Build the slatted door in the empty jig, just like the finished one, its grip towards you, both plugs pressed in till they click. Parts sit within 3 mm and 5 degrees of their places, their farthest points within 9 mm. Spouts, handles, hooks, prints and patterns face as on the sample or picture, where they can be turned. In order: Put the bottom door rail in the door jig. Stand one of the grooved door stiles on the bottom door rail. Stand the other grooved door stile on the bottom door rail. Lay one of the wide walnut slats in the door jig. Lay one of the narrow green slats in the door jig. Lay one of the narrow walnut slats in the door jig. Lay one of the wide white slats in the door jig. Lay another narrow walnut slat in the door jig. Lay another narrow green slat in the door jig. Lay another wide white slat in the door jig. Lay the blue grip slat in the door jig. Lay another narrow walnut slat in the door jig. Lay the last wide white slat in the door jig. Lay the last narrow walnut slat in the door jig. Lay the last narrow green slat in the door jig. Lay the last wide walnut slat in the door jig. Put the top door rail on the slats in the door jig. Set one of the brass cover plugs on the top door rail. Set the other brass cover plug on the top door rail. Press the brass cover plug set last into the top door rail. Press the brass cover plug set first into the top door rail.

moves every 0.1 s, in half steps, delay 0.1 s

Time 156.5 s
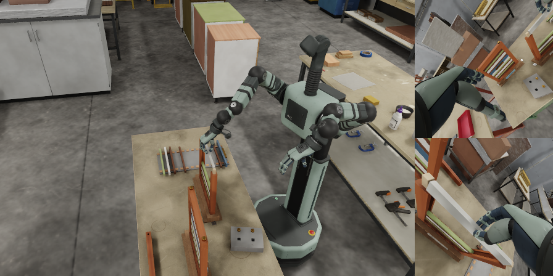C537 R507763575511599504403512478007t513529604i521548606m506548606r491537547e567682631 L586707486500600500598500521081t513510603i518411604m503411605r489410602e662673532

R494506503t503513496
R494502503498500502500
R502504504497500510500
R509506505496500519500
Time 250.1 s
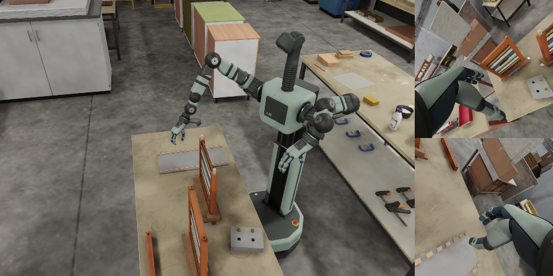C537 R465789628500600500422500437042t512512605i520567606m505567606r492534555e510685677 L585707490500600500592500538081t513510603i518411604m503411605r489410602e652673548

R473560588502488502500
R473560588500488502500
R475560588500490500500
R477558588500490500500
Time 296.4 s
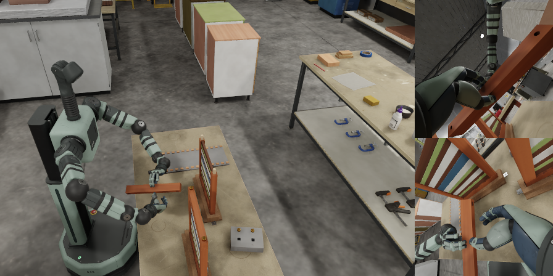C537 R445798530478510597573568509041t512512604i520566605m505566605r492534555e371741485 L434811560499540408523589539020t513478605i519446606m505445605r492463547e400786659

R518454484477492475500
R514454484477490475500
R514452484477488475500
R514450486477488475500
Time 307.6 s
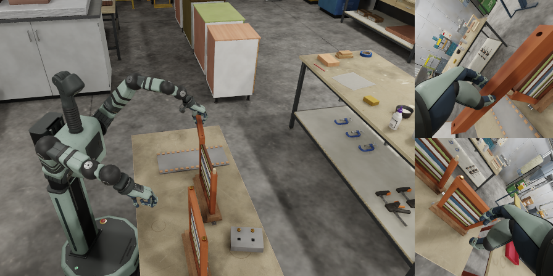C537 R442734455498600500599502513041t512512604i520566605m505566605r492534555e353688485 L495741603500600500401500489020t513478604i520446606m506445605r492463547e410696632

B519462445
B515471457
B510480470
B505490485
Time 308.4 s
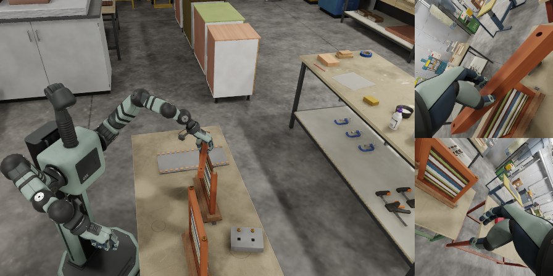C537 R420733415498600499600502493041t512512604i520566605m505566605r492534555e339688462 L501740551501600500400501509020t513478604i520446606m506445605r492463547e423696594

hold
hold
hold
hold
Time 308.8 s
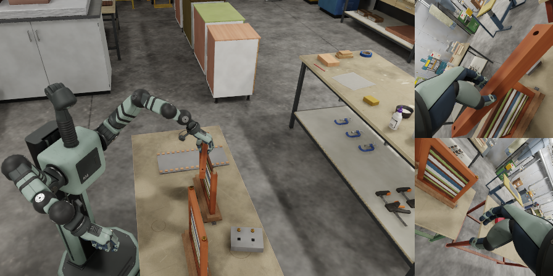C537 R420734414498600500600502493041t512512604i520566605m505566605r492534555e339688461 L501741549500600500400500509020t514478605i520445606m506445605r492463547e423696594

hold
L500500520500494500500
L504500536500488500500
L509502555500482500500
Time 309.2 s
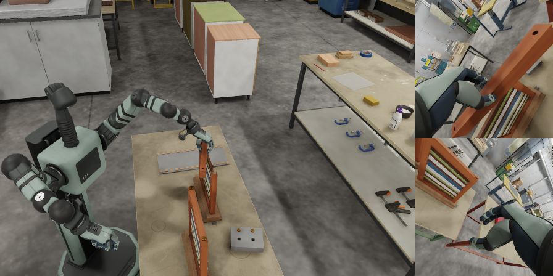C537 R420733415498600500600502493041t512512604i520566605m505566605r492534555e339688461 L501741550500600500400500508020t515478605i520445606m506445605r492463547e423696594

L511504573500476500500
L510504581500474500500
L510506579500474500500t502472489
L508518562500480498500
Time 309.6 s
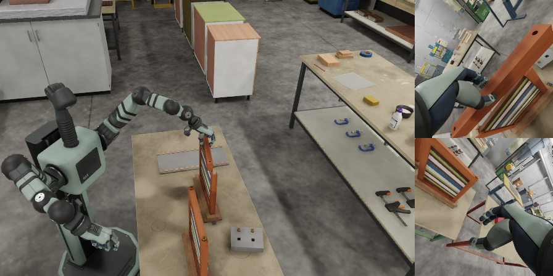C537 R420734415498600500600502493041t512512604i520566605m505566605r492534555e339688461 L503742566500600500400500490020t515478605i520445606m506445605r492463547e423696600

L505530542500486498500
L503532524500492500500
L499528510
L496516502
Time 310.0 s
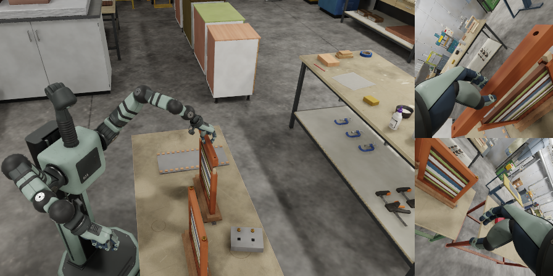C537 R420734415498600500600502493041t512512604i520566605m505566605r492534555e339688461 L505747575501600500402501479020t514478605i520445606m506445605r492463547e424698606

L496502500
hold
hold
hold
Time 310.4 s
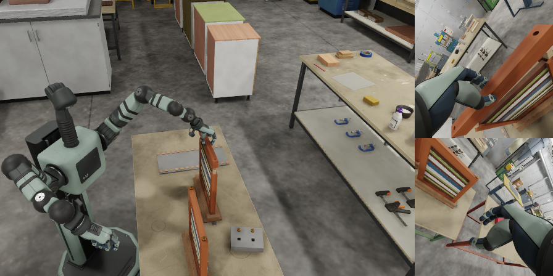C537 R420734415498600500600502493041t512512604i520566605m505566605r492534555e339688461 L505750576501600500402501479020t514478605i520445606m506445605r492463547e425699607

hold
hold
L496498502500502498500
L497498504
L497500506498502498500
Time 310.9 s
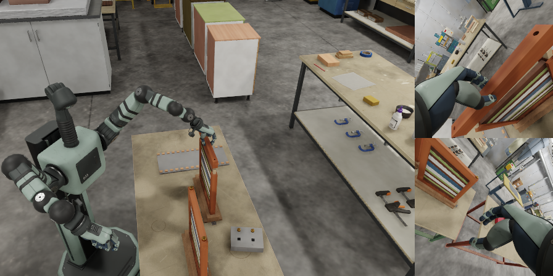C537 R420734415498600500600502493041t512512604i520566605m505566605r492534555e339688461 L505750576501600500402501479020t514478605i520445606m506445605r492463547e425699607

L497504504
L496506502498500498500t501472489
L496506502
L496506502
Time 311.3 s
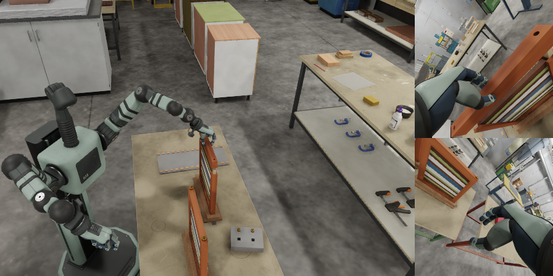C537 R420734415498600500600502493041t512512604i520566605m505566605r492534555e339688461 L505751577502600499402502480020t513478604i520445606m506445605r492463547e425699609

L498504500
L498502498
L498500496
L497500494
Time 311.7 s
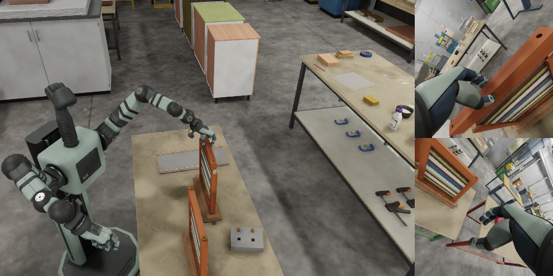C537 R420734415498600500600502493041t512512604i520566605m505566605r492534555e339688461 L505753576502600499402502480020t513478604i520445606m506445605r492463547e425700610

L499500494
L499500494
L499500494
hold
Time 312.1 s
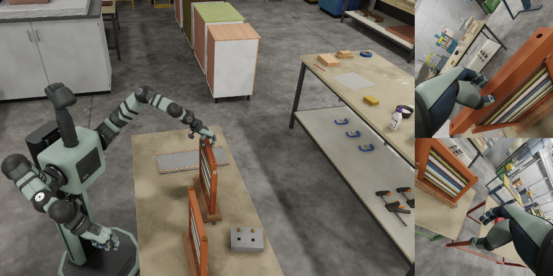C537 R420734415498600500600502493041t512512604i520566605m505566605r492534555e339688461 L505753575502600499402502480020t512478604i520445606m506445605r492463547e425700608

hold
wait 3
L498494500t504472489
L498488500
L498488498502498500500
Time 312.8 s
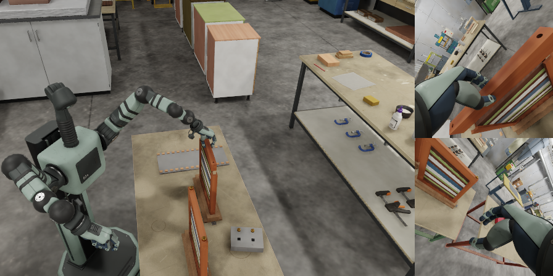C537 R420734415498600500600502493041t512512604i520566605m505566605r492534555e339688461 L505752574502600499402502480020t513478604i520445606m506445605r492463547e425700608

L498490498
L498494498502498500500
L498496498502498500500
L498496498502498500500
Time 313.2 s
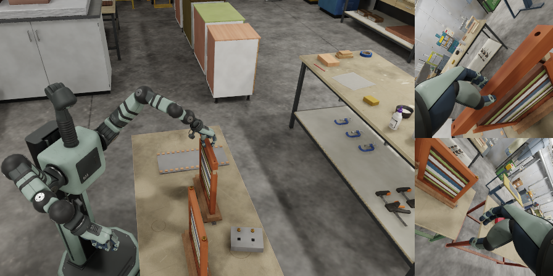C537 R420734415498600500600502493041t512512604i520566605m505566605r492534555e339688461 L505751574502600500402502479020t513478604i520445606m506445605r492463547e425699606

L498496498502498500500
L498496500
hold
hold
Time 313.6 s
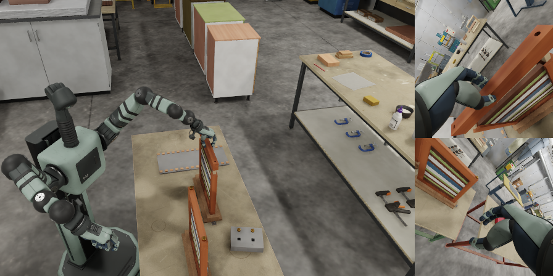C537 R420734415498600500600502493041t512512604i520566605m505566605r492534555e339688461 L506751573502600502403502477020t513478604i520445606m506445605r492463547e425699604

hold
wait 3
L498498500502500502500
hold
L496498502502500500500
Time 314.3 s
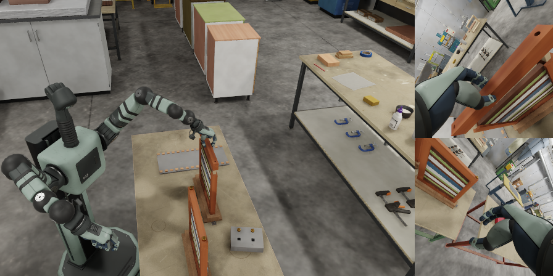C537 R420734415498600500600502493041t512512604i520566605m505566605r492534555e339688461 L506751573502600502403502477020t513478604i520445606m506445605r492463547e425699603

L496496502502500500500
L496496502502500500500
L498498502504502501500
L498498502
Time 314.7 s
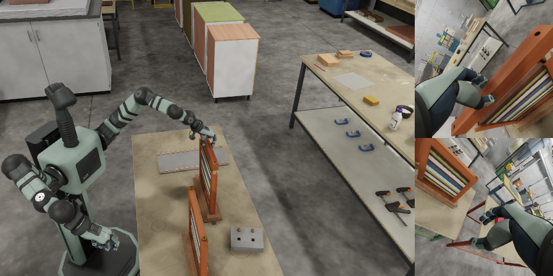C537 R420734415498600500600502493041t512512604i520566605m505566605r492534555e339688461 L506751573501600504403502478020t513478604i520445606m506445605r492463547e425699602

L498496500502500500500e496496486
hold
hold
L496498502
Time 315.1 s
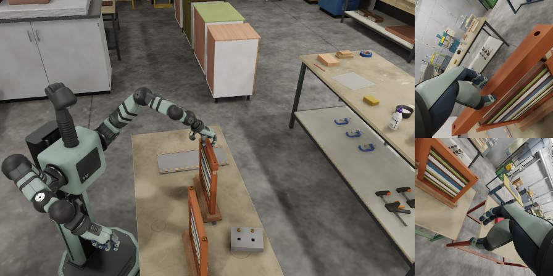C537 R420734415498600500600502493041t512512604i520566605m505566605r492534555e339688461 L506751573501600506402502478020t513478604i520445606m506445605r492463547e425698600

hold
hold
hold
L498502500
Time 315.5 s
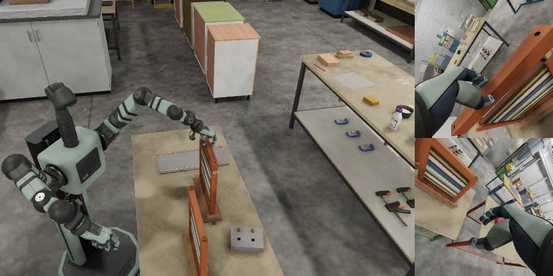C537 R420734415498600500600502493041t512512604i520566605m505566605r492534555e339688461 L506751573501600506402502478020t513478604i520445606m506445605r492463547e425698601

L496508500
L496510502
L498508502
L498504502
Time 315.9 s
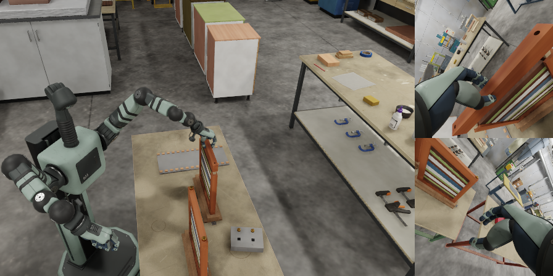C537 R420734415498600500600502493041t512512604i520566605m505566605r492534555e339688461 L506753573501600506402502478020t513478604i520445606m506445605r492463547e425698601

hold
hold
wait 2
L498498500502500502500
hold
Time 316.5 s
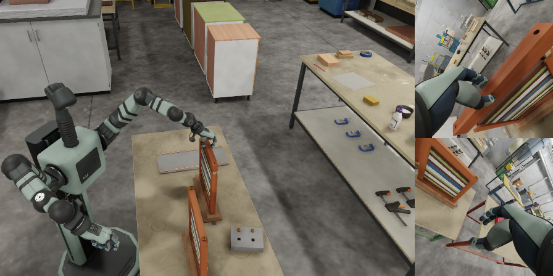C537 R420734415498600500600502493041t512512604i520566605m505566605r492534555e339688461 L506753573501600506402502478020t513478604i520445606m506445605r492463547e425698601

L496498502502500500500
L497496504502500500500
L497496506
L497498506
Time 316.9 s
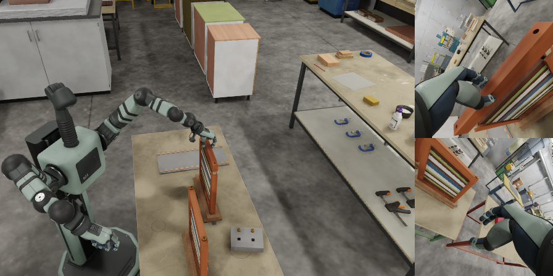C537 R420734415498600500600502493041t512512604i520566605m505566605r492534555e339688461 L506753574500600508402502478020t513478604i520445606m506445605r492463547e425698600

L497498508
L497498508
L495498507
L495498507
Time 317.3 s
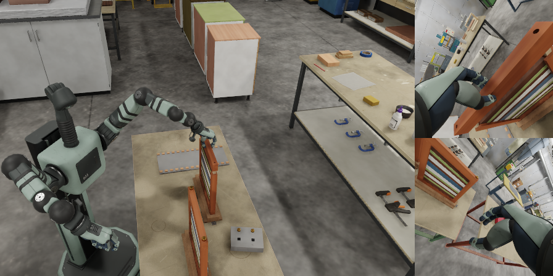C537 R420734415498600500600502493041t512512604i520566605m505566605r492534555e339688461 L505753575500600508402502478020t513478604i520445606m506445605r492463547e425698601

L497496506
hold
hold
hold
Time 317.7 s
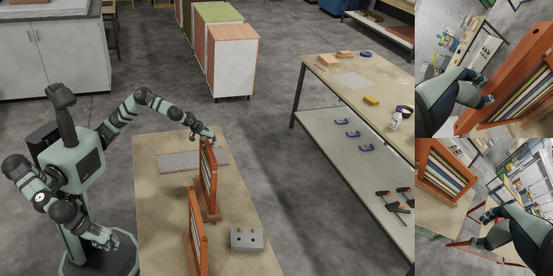C537 R420734415498600500600502493041t512512604i520566605m505566605r492534555e339688461 L505753575500600508402502478020t514478604i520445606m506445605r492463547e425698602

hold
L497498504
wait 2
L499498504
L497498504498500498500
L497500506496500499500
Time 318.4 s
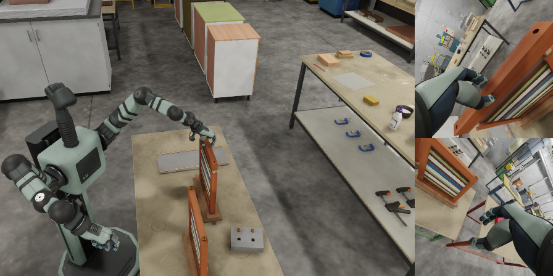C537 R420734415498600500600502493041t512512604i520566605m505566605r492534555e339688461 L505753576500600508402502478020t514478604i520445606m506445605r492463547e425698602

L497502506494502499500
L497502504
L498500502498500500500
hold
